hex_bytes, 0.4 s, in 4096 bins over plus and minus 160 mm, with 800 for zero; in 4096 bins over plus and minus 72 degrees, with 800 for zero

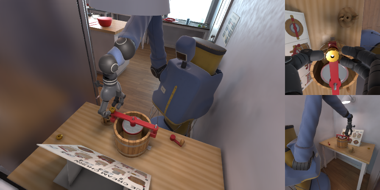R -112 519 471, -1 100 1, 47 0 88, 38, tips 0 -31 158, 15 29 160, -15 29 161. Base. Camera 738, 5 65 76, 100 -8 0

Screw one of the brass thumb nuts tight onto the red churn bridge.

8067FF8057F57FA2DCBF8800800800800800800800800800800800800
